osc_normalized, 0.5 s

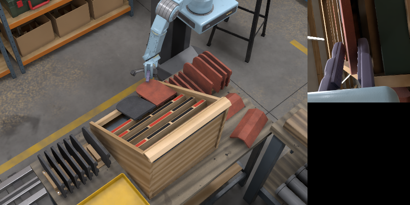R 292 -594 63, 70 -71 4, 5 -1 -100, 20. Base. Camera 1323 -1449 1723, -44 39 -81, 64 77 2

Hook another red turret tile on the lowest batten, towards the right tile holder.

[-0.114, 0.165, -0.079, 0.223, 0.037, 0.006, 0.45, 0.000, 0.000, 0.000]
